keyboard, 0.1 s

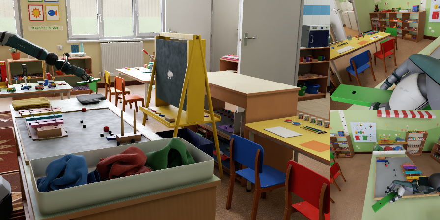R -458 362 2129, 45 69 56, 78 0 -63, 15, tips 16 26 124, 15 67 126, 6 45 63. Base. Camera 534, 0 25 97, 100 0 0

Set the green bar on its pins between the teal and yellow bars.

> a8 f3 s21 e1 x14
